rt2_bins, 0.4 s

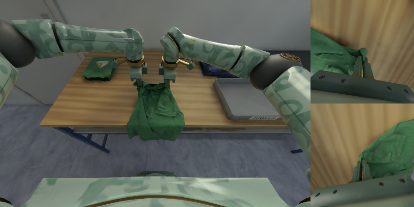R 548 -59 90, 9 1 -100, -100 0 -9, 4. L 555 78 89, 9 -1 -100, 100 -3 9, 5. Base. Head 0 55. Camera 159 0 472, 57 0 -82, 0 -100 0

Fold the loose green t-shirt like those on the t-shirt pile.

0 128 128 128 128 128 128 255 128 128 128 128 128 128 255 159 128 128 128 128
